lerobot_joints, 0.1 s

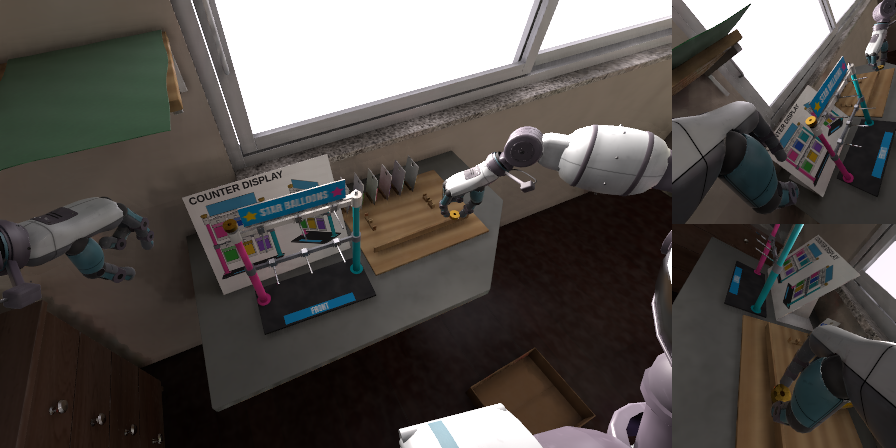R joints 103 54 -87 103 97 -50 -31, 706 -157 117, 1 -1 -100, 30 95 -1, 11, tips 22 37 153, 23 81 154, 9 55 80. L joints 117 106 -71 113 114 -63 -23, 520 568 412, 14 -8 -99, -86 48 -16, 20, tips 22 -30 153, 23 -86 155, 8 -54 93. Torso joints 429. Base. Camera 132 279 865, 63 -9 -77, -21 -98 -5
{"right_j1.pos": 103.5, "right_j2.pos": 54.2, "right_j3.pos": -86.6, "right_j4.pos": 102.7, "right_j5.pos": 97.1, "right_j6.pos": -50.5, "right_j7.pos": -30.8, "right_grip.pos": 9, "right_thumb_x.pos": 21.7, "right_thumb_y.pos": 36.6, "right_thumb_z.pos": 153.2, "right_index_x.pos": 23.4, "right_index_y.pos": 81.0, "right_index_z.pos": 154.4, "right_middle_x.pos": 8.8, "right_middle_y.pos": 55.3, "right_middle_z.pos": 79.5, "left_j1.pos": 116.9, "left_j2.pos": 106.0, "left_j3.pos": -71.0, "left_j4.pos": 112.6, "left_j5.pos": 114.3, "left_j6.pos": -63.0, "left_j7.pos": -23.0, "left_grip.pos": 17, "left_thumb_x.pos": 21.7, "left_thumb_y.pos": -29.9, "left_thumb_z.pos": 153.0, "left_index_x.pos": 22.8, "left_index_y.pos": -86.2, "left_index_z.pos": 154.7, "left_middle_x.pos": 8.3, "left_middle_y.pos": -54.2, "left_middle_z.pos": 93.5, "t1.pos": 428.7, "forward.pos": 0.0, "left.pos": 0.0, "turn_left.pos": 0.0}

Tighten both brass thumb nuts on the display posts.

{"right_j1.pos": 106.3, "right_j2.pos": 52.1, "right_j3.pos": -85.8, "right_j4.pos": 105.9, "right_j5.pos": 94.2, "right_j6.pos": -52.1, "right_j7.pos": -21.9, "right_grip.pos": 0, "right_thumb_x.pos": 22.6, "right_thumb_y.pos": 48.2, "right_thumb_z.pos": 150.3, "right_index_x.pos": 25.0, "right_index_y.pos": 70.1, "right_index_z.pos": 151.5, "right_middle_x.pos": 8.9, "right_middle_y.pos": 54.8, "right_middle_z.pos": 79.7, "left_j1.pos": 114.1, "left_j2.pos": 106.2, "left_j3.pos": -68.5, "left_j4.pos": 117.7, "left_j5.pos": 103.9, "left_j6.pos": -59.8, "left_j7.pos": -7.0, "left_grip.pos": 17, "left_thumb_x.pos": 21.8, "left_thumb_y.pos": -29.9, "left_thumb_z.pos": 153.1, "left_index_x.pos": 22.7, "left_index_y.pos": -86.5, "left_index_z.pos": 154.8, "left_middle_x.pos": 8.3, "left_middle_y.pos": -54.2, "left_middle_z.pos": 93.5, "t1.pos": 428.4, "forward.pos": 0.0, "left.pos": -0.1, "turn_left.pos": 0.0}
